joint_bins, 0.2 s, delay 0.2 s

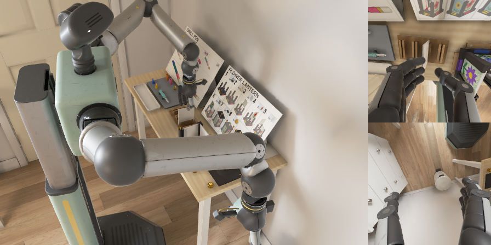R joints -5 127 -3 105 -70 33 22, 413 -529 355, 0 0 -100, 0 100 0, 126, tips 0 -75 145, 23 74 147, 0 74 147, -23 74 147. L joints 111 46 -129 115 -68 2 -107, 459 295 148, -3 10 -99, 15 -98 -11, 20, tips 0 20 145, 23 -18 147, 0 -18 146, -23 -18 147. Torso joints 760. Base. Camera 135 -968 1209, 18 72 -67, 97 -24 0

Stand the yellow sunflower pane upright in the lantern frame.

129 128 128 128 128 128 128 255 128 128 128 128 128 128 128 128 128 128 128 128 129 130 125 129 131 127 124 40 128 128 128 128 128 128 128 128 128 128 128 128 127 128 128 128
